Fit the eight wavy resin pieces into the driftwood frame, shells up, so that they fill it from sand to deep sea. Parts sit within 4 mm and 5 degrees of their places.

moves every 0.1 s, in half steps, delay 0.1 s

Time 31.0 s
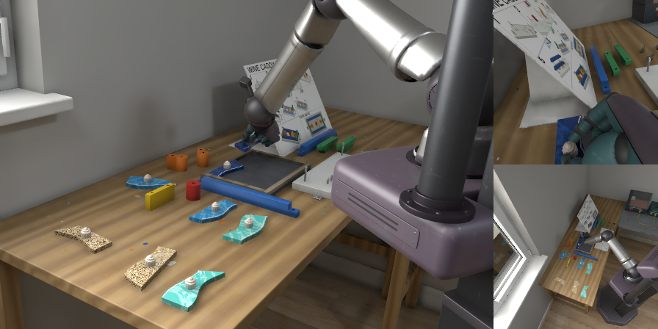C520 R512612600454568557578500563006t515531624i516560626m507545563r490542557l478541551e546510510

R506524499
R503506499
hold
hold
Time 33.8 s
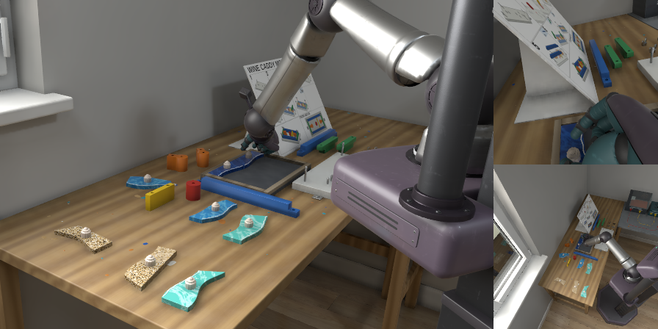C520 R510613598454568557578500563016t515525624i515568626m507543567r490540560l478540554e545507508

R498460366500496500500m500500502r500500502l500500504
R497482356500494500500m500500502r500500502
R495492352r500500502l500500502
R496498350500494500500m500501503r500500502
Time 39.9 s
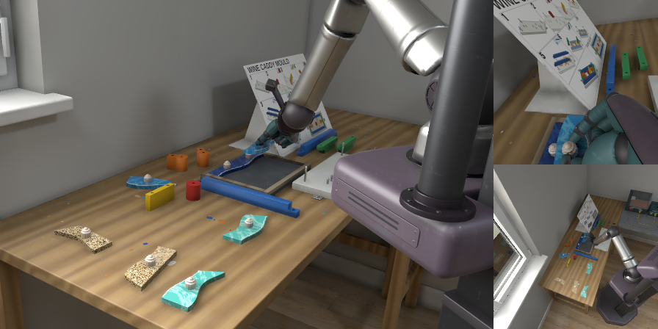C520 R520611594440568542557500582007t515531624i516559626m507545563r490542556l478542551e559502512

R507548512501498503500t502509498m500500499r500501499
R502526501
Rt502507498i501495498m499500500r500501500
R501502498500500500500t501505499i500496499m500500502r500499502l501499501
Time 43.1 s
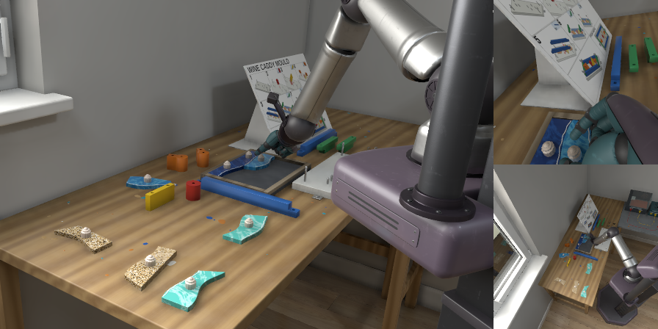C520 R518614594438568539554500584014t515526624i516566625m507544566r490542559l478541552e560503513

R422468407500498500500i499501500m500498504r500497504l500499503
R415490398m500498504r500498504l500500502
R415500396500496500500m500499504r500500502
R413504395r500500502l501500502
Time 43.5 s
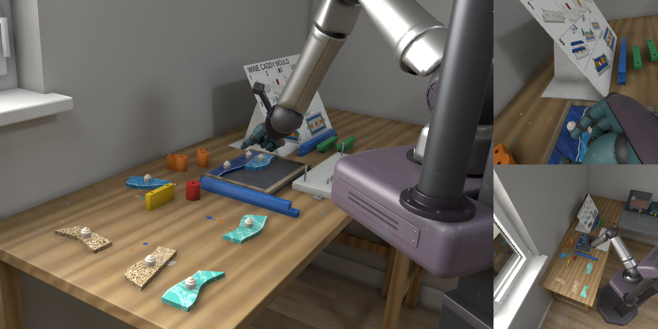C520 R505609580438568539553500585014t516526624i515568626m507542571r490539563l478540556e550498506

R413506395r500501502
R413506395500498500500m499501502l500500502
R415508396500498500500
R415508396500496500500
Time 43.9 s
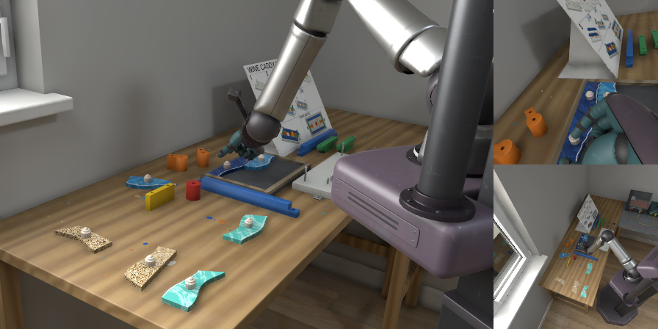C520 R491610563437568538552500586014t515526624i515568626m506543573r490540566l478540559e539497499

R415508396m500501501l501499501
R415506398
R419506403500498500500
R432504416
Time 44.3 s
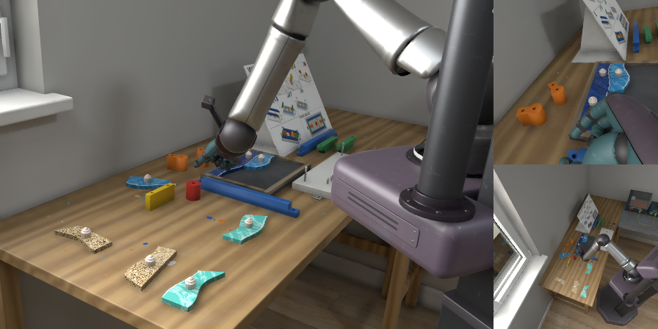C520 R476612546437568537550500586015t515526624i515568626m506543574r490540566l479539560e530499492

R449504434500498500500
R469502459
hold
hold
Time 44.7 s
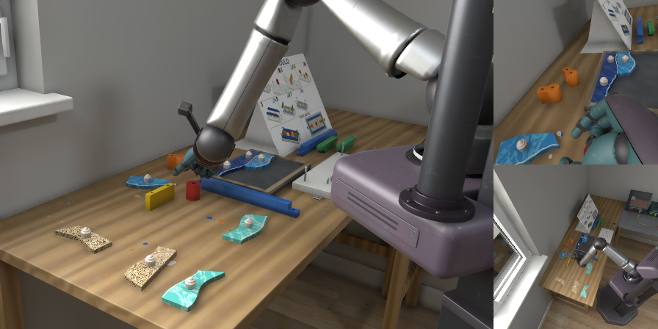C520 R468613536437568536550500587015t515526624i515568626m506543574r490540566l479539560e526501489

hold
hold
R486502510
R468506524
R444514543
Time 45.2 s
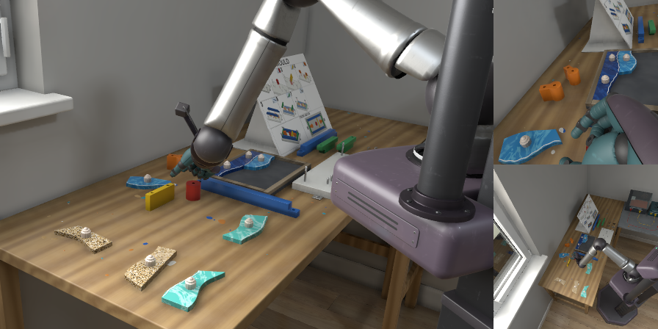C520 R466613537436568536550500587015t515526624i515568626m506543574r490540566l479539560e525502489

R429520555
R421522564
R421526564
R432532554
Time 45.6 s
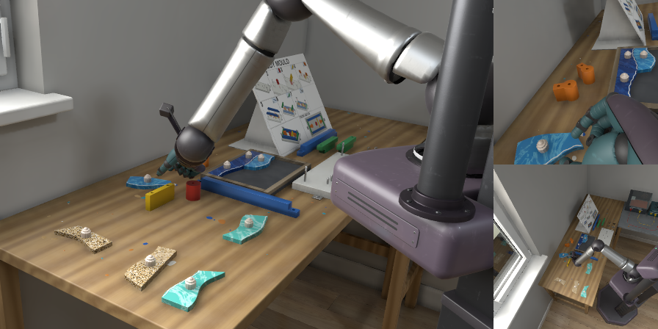C520 R455617545437568536550500587015t515526624i515568626m506543574r490540566l479539560e522511491

R448536540
R468536524
R481532514
R494522506
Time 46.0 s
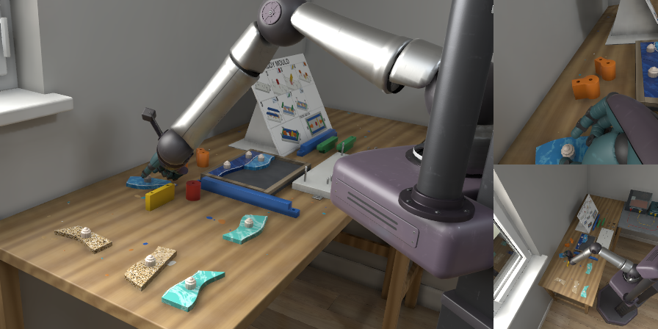C520 R446622552437568536550500587015t515526624i515568626m506543574r490540566l479539560e519521491

hold
hold
hold
hold
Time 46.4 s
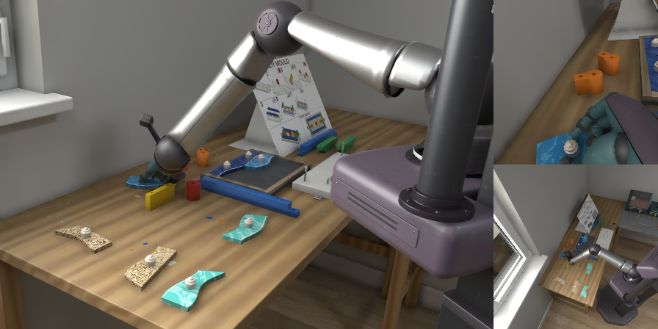C520 R446625553437568536549500587015t515526624i515568626m506543574r490540566l479539560e519523491

R503500499t499504500i500494500
hold
Rt500504500i501494500
Rt500504500i501494500
R501498498i501494500
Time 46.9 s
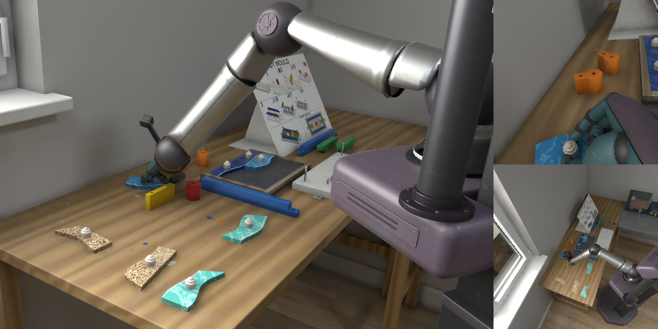C520 R446625553437568536550500587008t515530624i516562626m506544574r490540566l479539560e519523492

Rt500501500i500497499
Rt501505498i501494497m500500498r500500499l500500499
R503494499t501509497i501492496m500500497r500500497l500500497
R503472499502498501500i501492498m500500497l501500497
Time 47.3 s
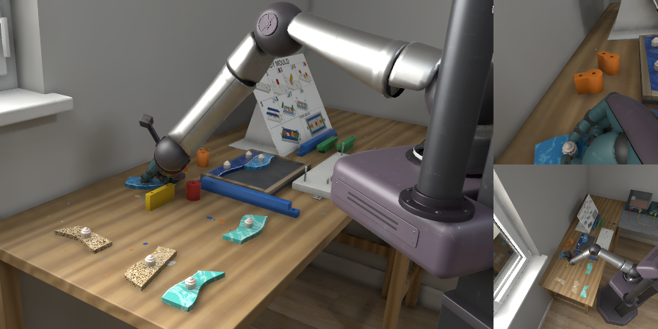C520 R446625553437568536550500587006t515530624i516560625m506544573r490540565l479539559e518523491

R506444499501496503500m500500497r500500497
R521416497503484507500i501492498m500500497r500500497l501501497
R542404494505472510500m500500497
R573414490506462516500m500500497r500500497l500500498
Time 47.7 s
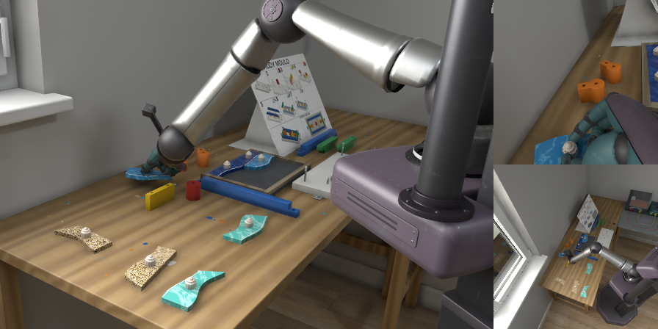C520 R447614552432566533543500590006t515531624i516560625m506544569r490540561l479540555e522512492

R598436484507458519500m500500497r500500497l500500498
R615464476505456522500
R623482472505454522500m500500497r500501498l500501498
R627492472501452520500
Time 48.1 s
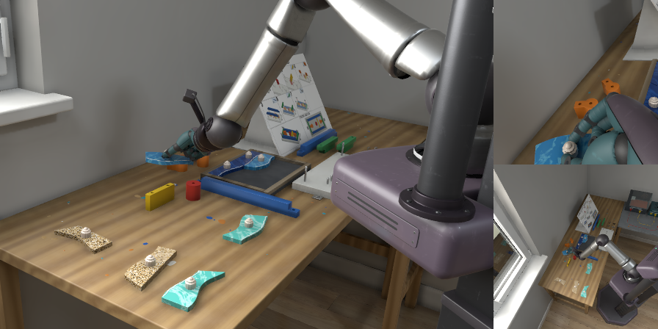C520 R464606549420557518521499598006t515531624i516560625m506544566r491540558l479540553e538501501

R631494477501450517500
R634494491499450509500m500501498r499501499l500501499
R633496507500450500500
R622496535503450492500
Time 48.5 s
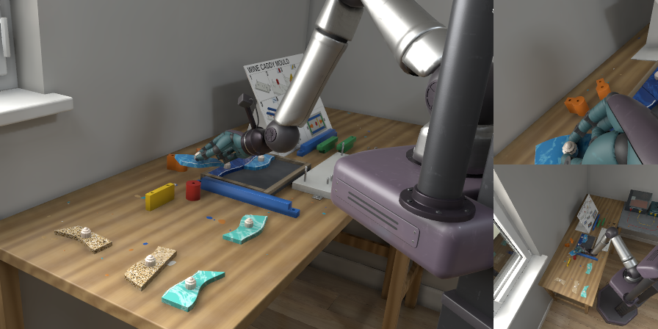C520 R484605546415552495495500600007t515531624i516560625m507545563r490541557l478541551e561499512

R607498563504452486500m500500499r500501499l500501499e621500525
R584500592505452482500e591510520
R564506607507454478500e553522517
R550524611510456478500e513542520
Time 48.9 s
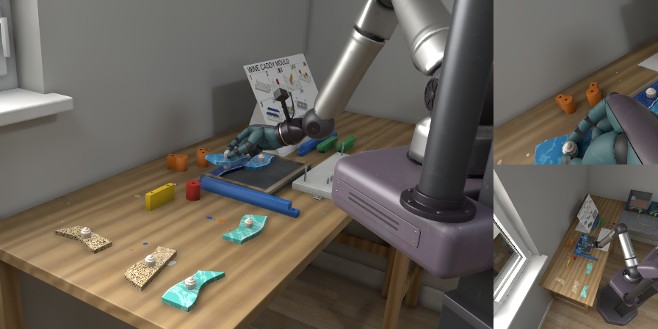C520 R499605557423559474468500595007t515531624i516560625m507545563r490542556l478542551e578500515

R539544599510460478500e484564525
R525558568508468484500
R513562535504478490500
R507546512
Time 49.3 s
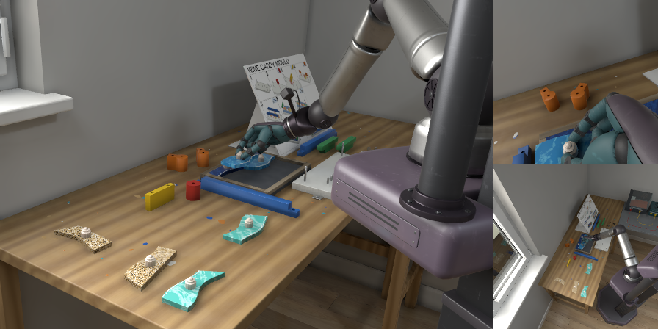C520 R505614570436567463450500587007t515531624i516560625m507545563r490542556l478542551e575510519

hold
hold
hold
hold
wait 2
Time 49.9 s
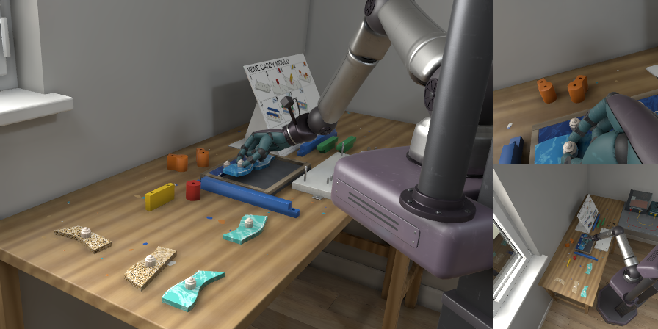C520 R505617570437568462449500586007t515531624i516560625m507545563r490542556l478542551e575513520

R499498497
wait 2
R498502499500498500500
R496506500500496500500
R497512501
R498514499
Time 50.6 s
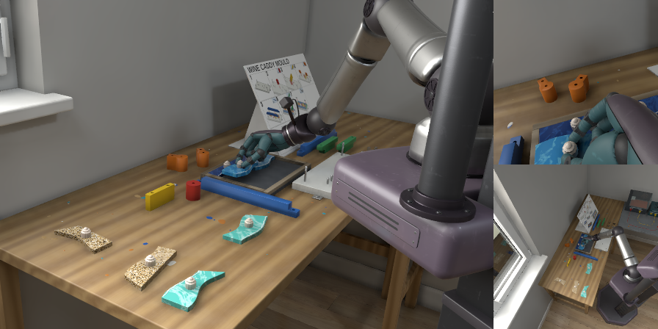C520 R504618570437568461447500585007t515531624i516560625m507545563r490542556l478542551e574515520

R501516498
R501516498
R497512501
R492508502
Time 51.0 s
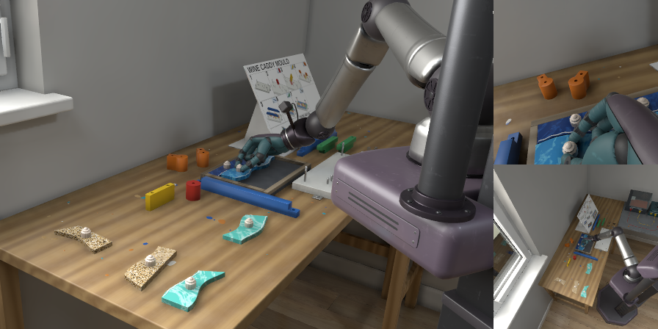C520 R504621570438568461447500585007t515531624i516560625m507545563r490542556l478542551e574517521

R492506502
R493504500
hold
R498500499
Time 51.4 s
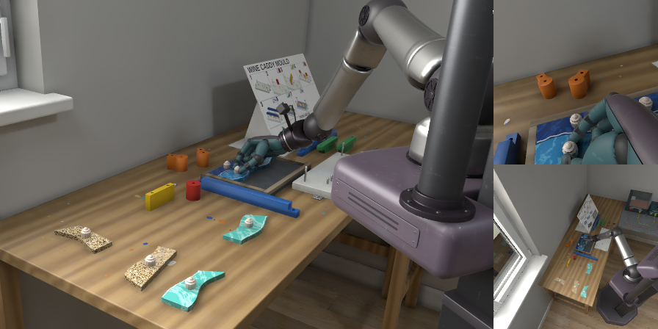C520 R503622571438568461447500585007t515531624i516560625m507545563r490542556l478542551e573518521

hold
hold
Rt500506499i501494499r500501500
R501496498t500502500i500498500
R502492497t500499500i500501500r500499500
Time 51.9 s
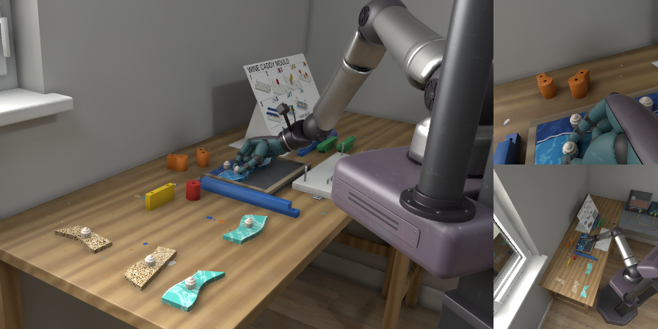C520 R503622571437568461447500585007t515530624i516560626m507545563r490542556l478542551e573518521

R502486494t501497500i500503500r500499500
R503466492t501495500i500505500
R501444487
R498424463500498500500t500499500i500505500m500499504r500499502l500498503
